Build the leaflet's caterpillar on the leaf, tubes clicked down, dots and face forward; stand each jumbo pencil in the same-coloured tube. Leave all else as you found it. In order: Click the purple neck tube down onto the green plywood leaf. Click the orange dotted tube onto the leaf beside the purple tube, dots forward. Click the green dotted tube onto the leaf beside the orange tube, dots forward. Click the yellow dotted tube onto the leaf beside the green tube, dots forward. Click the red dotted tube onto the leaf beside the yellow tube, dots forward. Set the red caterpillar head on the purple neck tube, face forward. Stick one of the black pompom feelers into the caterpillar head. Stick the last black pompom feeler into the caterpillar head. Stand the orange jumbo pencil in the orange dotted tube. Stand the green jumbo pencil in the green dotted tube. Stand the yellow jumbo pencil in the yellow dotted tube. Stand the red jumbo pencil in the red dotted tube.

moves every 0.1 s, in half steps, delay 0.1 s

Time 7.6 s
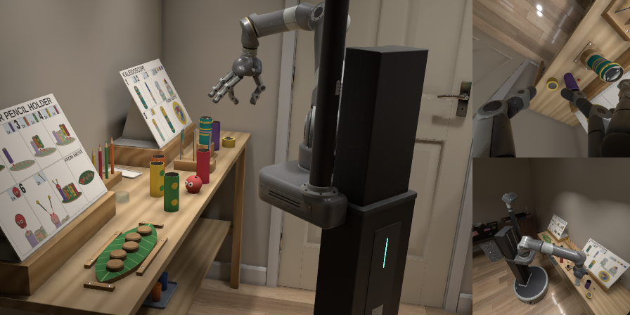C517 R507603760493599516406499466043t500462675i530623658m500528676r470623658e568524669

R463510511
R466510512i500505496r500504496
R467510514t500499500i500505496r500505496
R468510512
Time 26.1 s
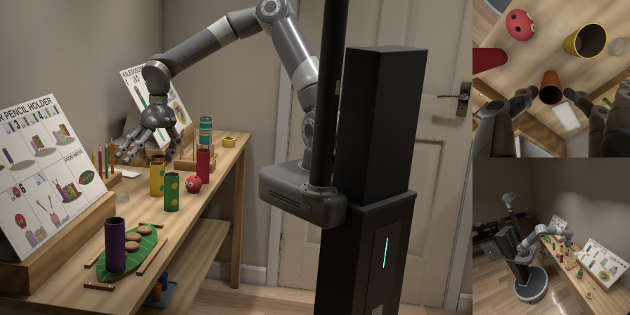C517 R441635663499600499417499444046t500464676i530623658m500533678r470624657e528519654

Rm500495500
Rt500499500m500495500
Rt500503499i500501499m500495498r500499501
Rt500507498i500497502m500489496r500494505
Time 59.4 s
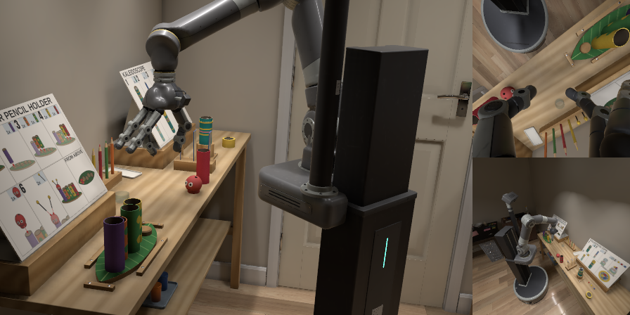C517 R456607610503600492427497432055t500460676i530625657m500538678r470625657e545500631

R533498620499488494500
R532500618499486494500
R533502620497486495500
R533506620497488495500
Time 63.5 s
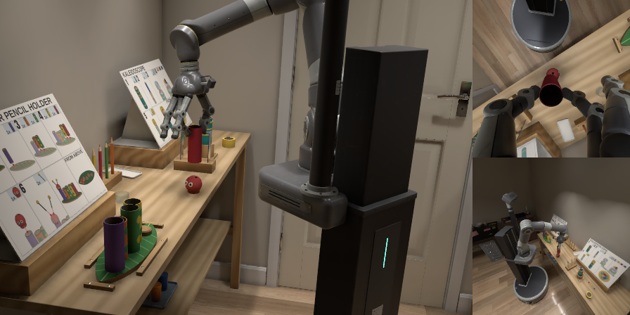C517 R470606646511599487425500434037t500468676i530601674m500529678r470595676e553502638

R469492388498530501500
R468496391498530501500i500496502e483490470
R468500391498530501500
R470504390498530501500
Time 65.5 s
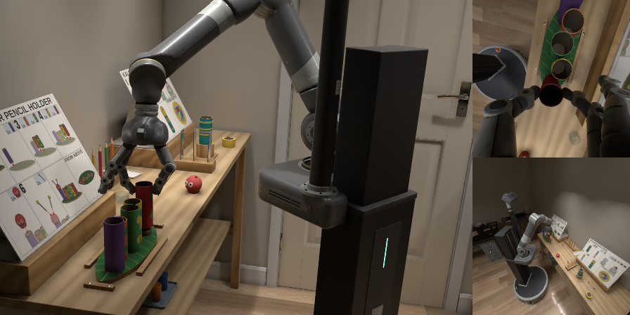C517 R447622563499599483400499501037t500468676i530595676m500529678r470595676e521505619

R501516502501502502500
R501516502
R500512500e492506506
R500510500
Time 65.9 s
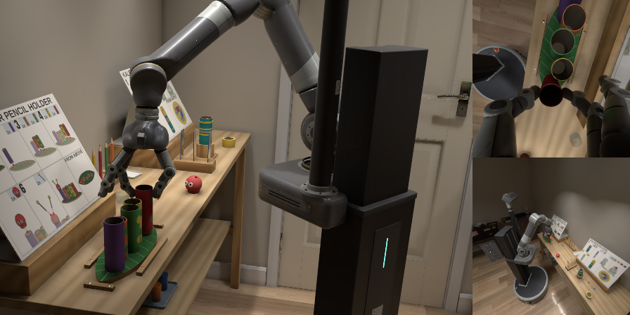C517 R447626563498599483400499502037t500468676i530595676m500529678r470595676e520506620

R501508502
R503506501
hold
hold
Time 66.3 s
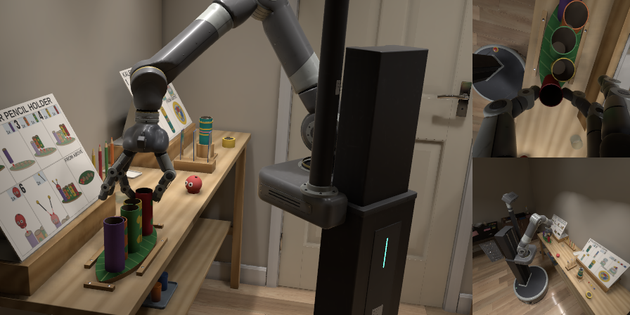C517 R447627564498599483400499501037t500468676i530595676m500529678r470595676e519507620

R500500500
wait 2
R500504500
R500508500t500508498m500488497
R500506500t500503499m500496499
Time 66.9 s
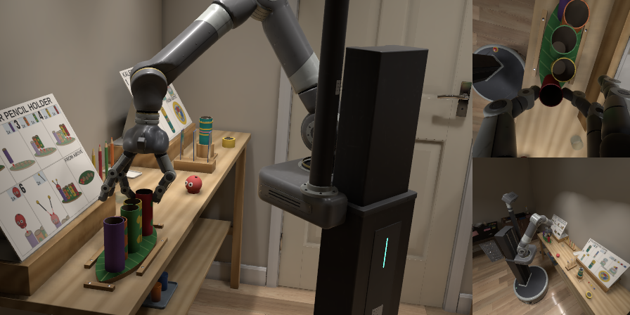C517 R447628563498599483400499502037t500468676i530595676m500529678r470595676e518507620

Rt500499500m500501500
Rt500497500m500502500
R500504500t500496500m500503500
Rm500503500
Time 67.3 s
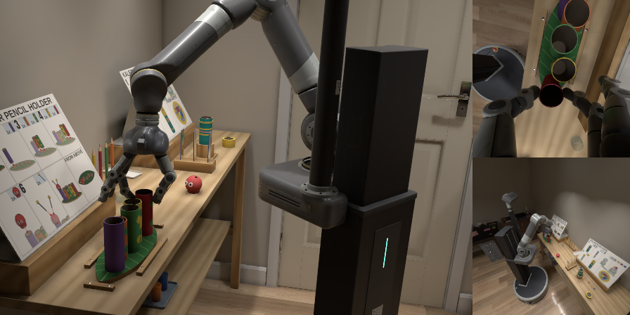C517 R447629563498599483400499502042t500466676i530595676m500531678r470595676e518507620

Rt500497500
Rt500499500i500512493m500502500r500512493
Ri500517491r500518490
R500498500i500521487r500520488
R500494500i500516489r500519487
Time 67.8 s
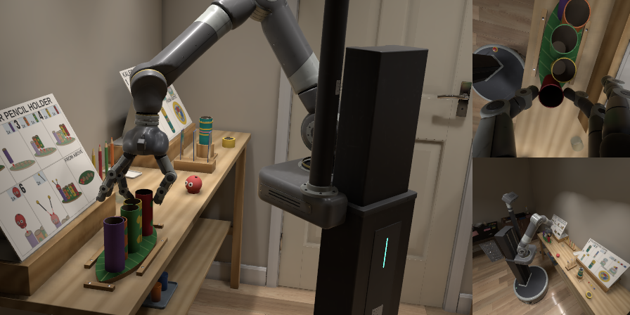C517 R447629563498599483400499502047t500464676i530608670m500534678r470607670e518507620

R500480500i500507494r500513490
R500468500t500504500i500510491m500496500r500509492
R500464500m500495500r500505496
R498468501501500502500t500504500m500495500
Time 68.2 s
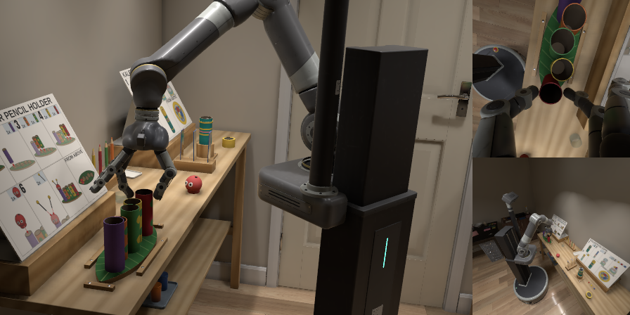C517 R447624563498599483400498502045t500465676i530616664m500533678r470623658e522505620

R498480501t500504500m500495500
R500494500t500504500m500495500
R500502500t500504500
R500504500t500501500m500498500
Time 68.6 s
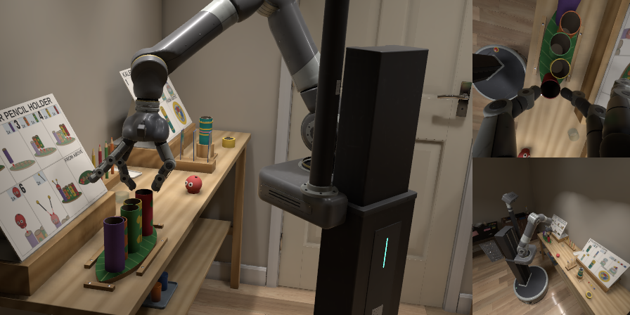C517 R447620563497599484400498502034t500469676i530619662m500527678r470625657e523504619

R500506500t500504499i500505496m500493498r500498502
R500510500t500501500i500506495m500498499r500499500
R500512500t500505499i500503497m500492498r500498502
R502512499t500500501i500504497m500501500r500501499
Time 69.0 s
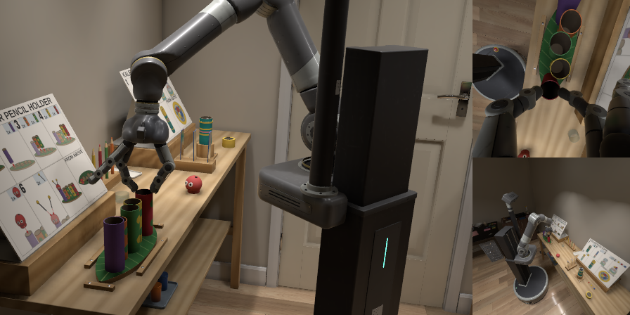C517 R447622563497599484400497502027t500472675i530622659m500522677r470623659e522505619

R502514499t500503499i500500499m500496499r500501499
R502518499500500500500t500507498i500493505m500490497r500497502
R503520501t500509498m500486497r500492506
R503518501t500508498i500492506r500492506
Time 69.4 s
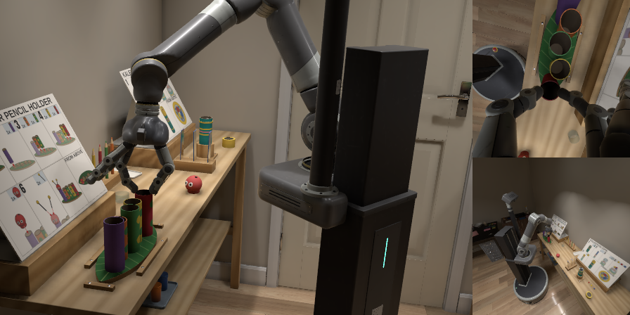C517 R447622563497599484400497502025t500473674i530620661m500522676r470618663e522505619

Ri500492506r500495504
R502520499i500492505m500488497r500498501
Rt500502500i500492505m500492498
Rt500500501i500492505m500494499
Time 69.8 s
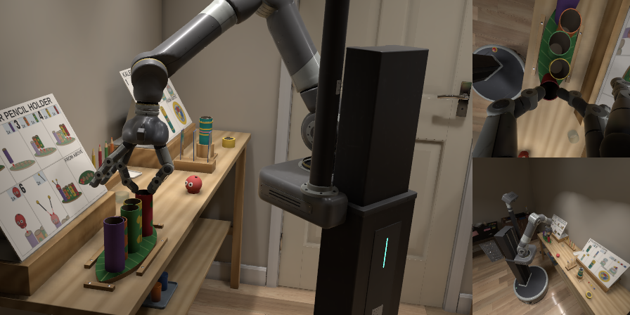C517 R446622563496599484400497502021t500476673i530610668m500521676r470607671e522505619

Rt500499501i500493504m500496500r500503498
R504512498t500498501i500494504m500497500r500506496
R504504498m500498500r500506496
R504490498t500494502i500504498m500504501
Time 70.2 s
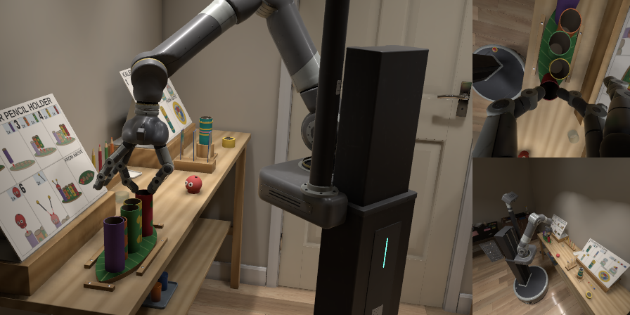C517 R446622563497599484400497502021t500476674i530602672m500520676r470605672e522505619

R505474502t500485502i500514491m500515502r500511492
R505458515500502500500t500480502i500519487m500522502r500519485
R510454533t500483501i500518487m500519501r500518486
R519464564504502498500i500511492m500512500
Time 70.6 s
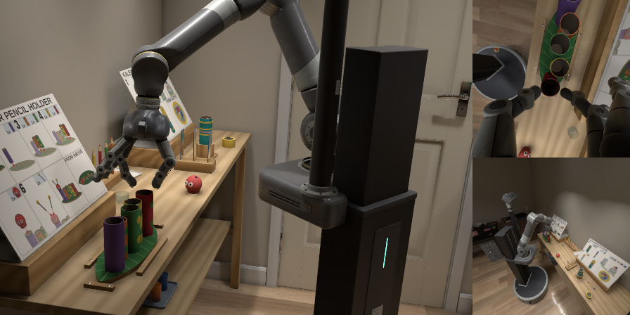C517 R447615566497599484400497502050t500462676i530616664m500536678r470615666e529501618

R527478591505504497500i500506495r500508493e559480502
R532490605505506497500r500503497e558482500
R534498608505506497500e551484495
R534506608505506497500i500503497
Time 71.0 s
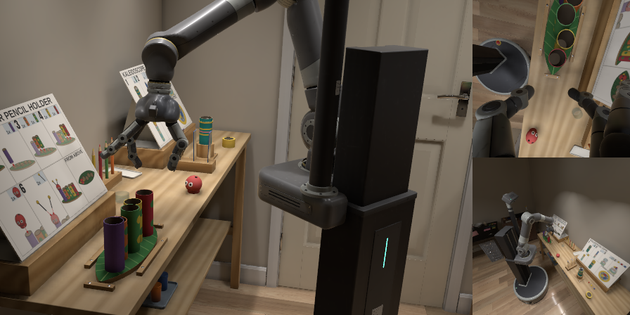C517 R453611586497599487400497506065t500455676i530622659m500544678r470624658e542497617

R532510609507508496500r500503497
R532510609507508496500
R533514607507506496500
R534518608508506498500
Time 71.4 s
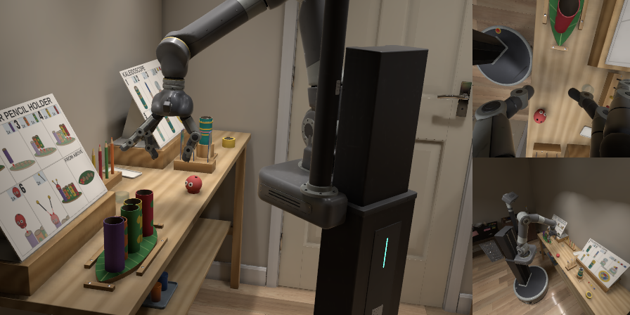C517 R460613610497600491401498511066t500455676i530622659m500544678r470622659e548495616

R533522607510506497500
R532528605507506496500
R530536601507506496500
R526548590505506497500
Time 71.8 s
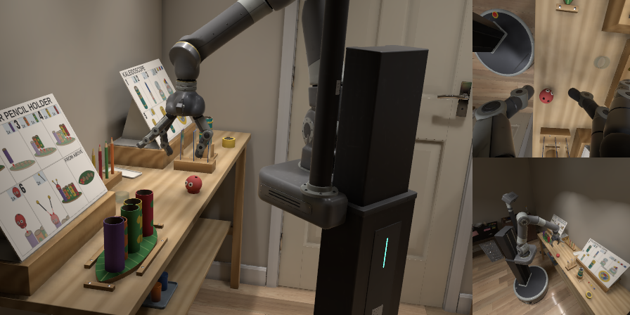C517 R467619634499600496401500516066t500455676i530623659m500544678r470622659e549497622

R520556573506506499500
R514558547
R506552521e486518540
R501530506e492512524
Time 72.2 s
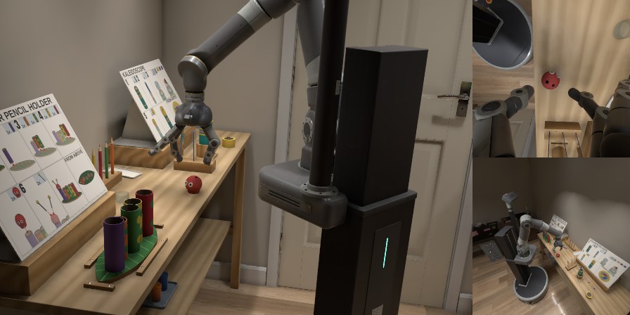C517 R471631648500600499402500519066t500455676i530623659m500544678r470622659e546501632

Re496502504
hold
hold
R501518502502500499500
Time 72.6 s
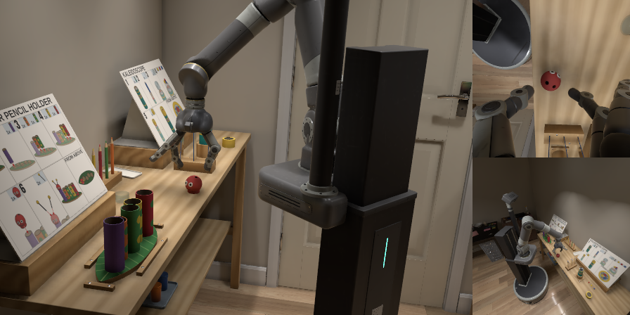C517 R471633648500600499402500519066t500455676i530623659m500544678r470622659e546501633

R504534503
R501542502
R500542500
R502538499
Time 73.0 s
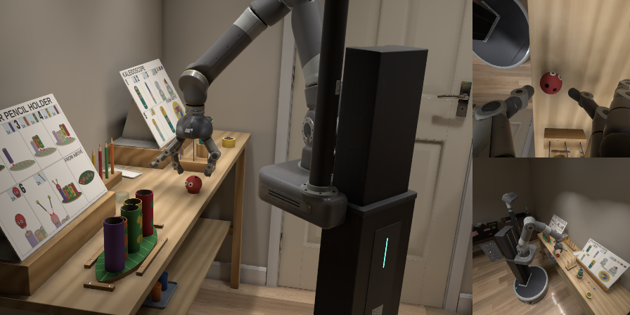C517 R472640649500600500402500519066t500455676i530623659m500544678r470622659e542504638

R502530499t500504500i500502498m500496500r500502498
R500522500t500505500m500495500
R500516500t500505500m500495500
R500512500t500505500m500495500r500503497
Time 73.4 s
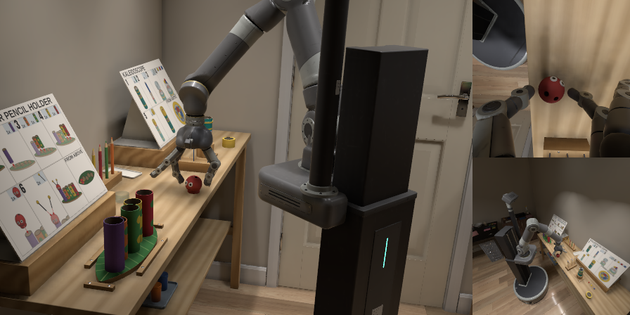C517 R472647649500600500402500519060t500458676i530622660m500540678r470621660e539506641

R501508502t500505500m500495500
Rt500505500m500495500
R500500500t500505500m500495500
Rt500501500m500499500
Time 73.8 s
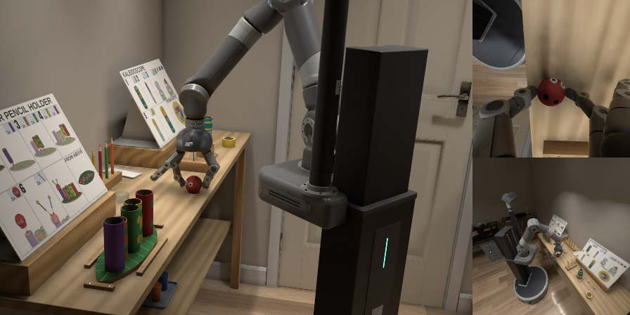C517 R472648649500600500402500519050t500462676i530622660m500536678r470621660e538507641

Rt500505499i500502498m500491498r500502498
Rt500511497i500498502m500482495r500499501
Rt500515496i500494505m500476493r500495504
R500498500i500492506m500478494r500493506
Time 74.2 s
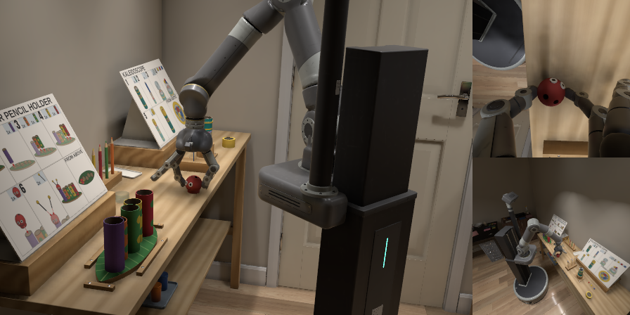C517 R472648649500600500402500519046t500464676i530619662m500533678r470619662e538507641

R500492500t500516496i500491506m500477494r500492506
R500482500i500493505r500493505
R500470500i500492505r500495503
R499456498i500492505
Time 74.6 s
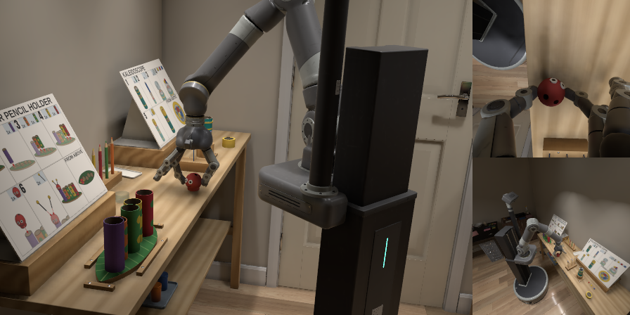C517 R472644649500600500402500519046t500464676i530610669m500533678r470607671e540505639

R496438488500490500500
R493426472500480500500i500494503r500503498
R486424444500472500500e530476452
R479430421499464498500t500515496i500495502e520480450
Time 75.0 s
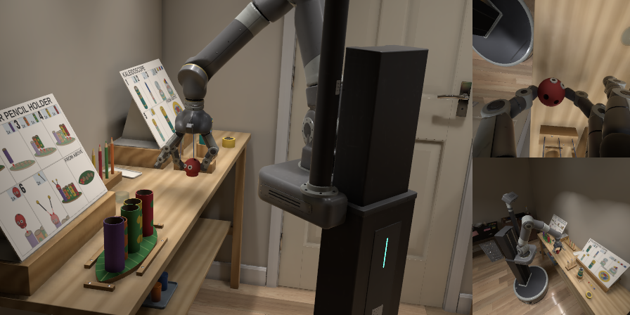C517 R470629642499600501400499505046t500464676i530601673m500533678r470603673e547499629

R476440407499460498500i500495502e509484451
R474450399499456498500
R474460397497454499500i500496502
R473468395497452499500
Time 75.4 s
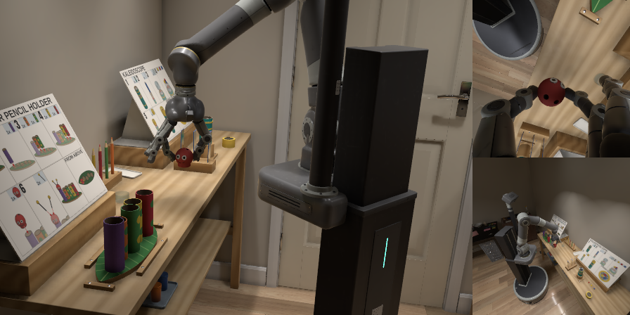C517 R464617620500600501404500472046t500464676i530596675m500533678r470604673e549496619

R472472393499452498500
R472472393500450500500
R473476395498450501500
R473478395497450499500
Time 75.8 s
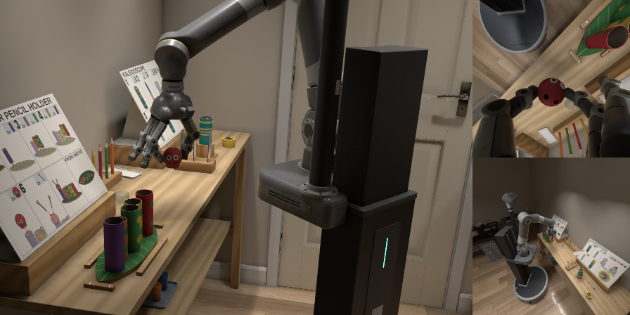C517 R458611597500600501421500438046t500464676i530594677m500533678r470604673e544497618

R473480395497448499500
R473482395500448500500
R473484395500450500500
R472486393498450501500
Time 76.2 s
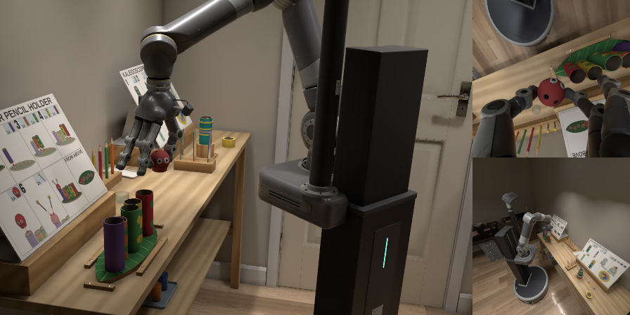C517 R453607573501600501452501412046t500464676i530594677m500533678r470604673e531501620

R470488394498450501500
R472488393498452501500
R473490391498454501500e425536475
R473494391498454501500e424540464
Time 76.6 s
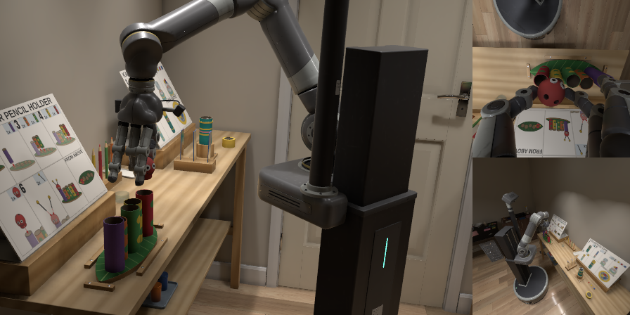C517 R446605549501600500487501401046t500464676i530594677m500533678r470604673e514509615

R472500389499456503500e428542449
R473508391499460503500
R475518401498466501500
R479530417498474501500
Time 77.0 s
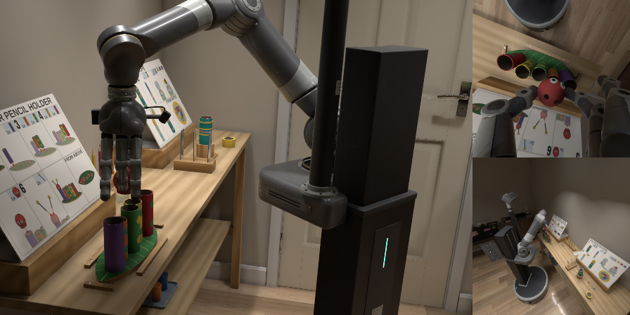C517 R440606525501600501518500402046t500465676i530594677m500533678r470604673e499519603

R485540443499482503500
R492540470499490503500
R497524490
R498508501
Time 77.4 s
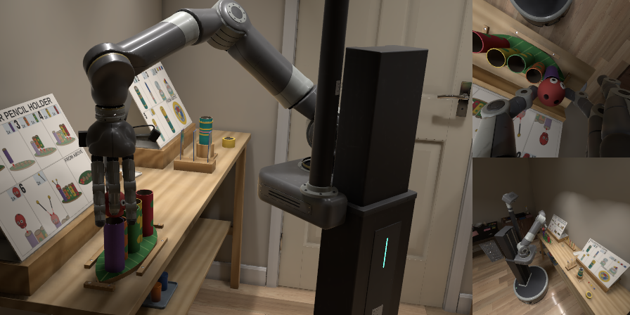C517 R438614517500600501527501404046t500465676i530594677m500533678r470604673e493525596

hold
hold
hold
hold
hold
